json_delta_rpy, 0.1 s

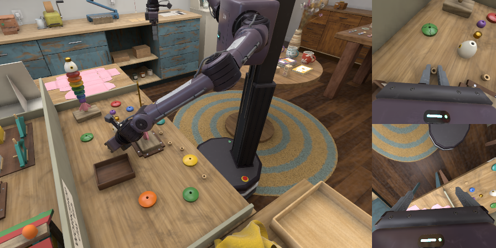R 460 -220 308, 1 -1 -100, -1 100 -1, 110. L 665 350 16, 54 -45 -71, -64 -77 0, 17. Camera 434 1018 626, -10 -78 -61, -99 12 0

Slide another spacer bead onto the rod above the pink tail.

{"left": {"position": {"x": -0.1, "y": 0.4, "z": 12.9}, "grip": 0.11}}
